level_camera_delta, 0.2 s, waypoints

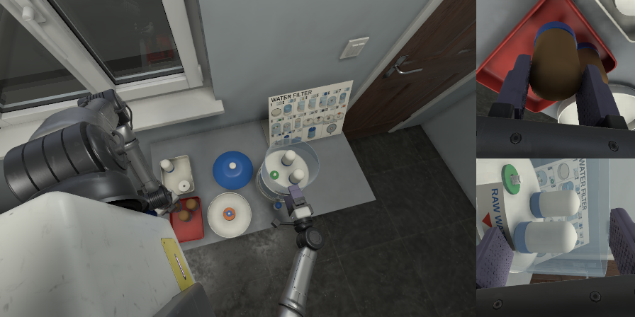R 205 787 159, -24 17 96, -4 -98 17, 94. L -290 911 137, 0 100 0, 69 0 72, 46. Base. Head 60 69. Camera 1819, 0 93 36, 100 0 0

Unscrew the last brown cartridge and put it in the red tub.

R500505498498501499500 L500504500500500500489 B500500500 E499500
